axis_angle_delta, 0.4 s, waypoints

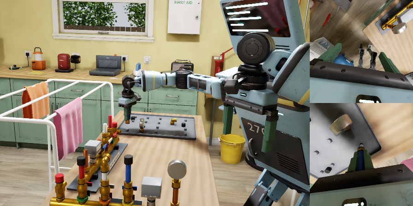R 367 -732 84, 1 -1 -100, 85 52 0, 15. L 487 209 323, 0 0 -100, 0 -100 0, 110. Base. Camera 984 629 556, -49 -84 -25, -87 50 4

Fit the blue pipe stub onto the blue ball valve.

right position: 1.7 2.0 6.1; rotation: -0.06 0.00 1.00 1.0; gripper: 0.7
left position: 0.0 0.0 0.0
base: 0.0 0.0 0.0
